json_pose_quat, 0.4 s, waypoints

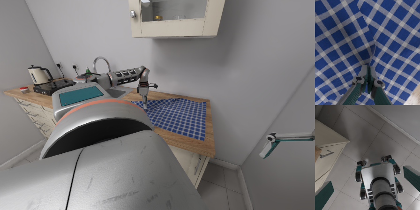R 416 44 1132, 0 0 -100, 0 -100 0, 144. L 292 772 952, 0 0 -100, -44 -90 0, 2. Camera 87 82 1393, 35 78 -51, 91 -41 0
{"right": {"position": [0.416, 0.044, 1.132], "rotation": [0.000, -1.000, 0.000, 0.001], "gripper": 0.144}, "left": {"position": [0.292, 0.772, 0.952], "rotation": [0.001, -0.974, 0.227, 0.000], "gripper": 0.002}}

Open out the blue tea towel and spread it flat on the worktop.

{"left": {"position": [0.328, 0.894, 1.061], "rotation": [0.197, -0.973, 0.105, -0.067], "gripper": 0.001}}
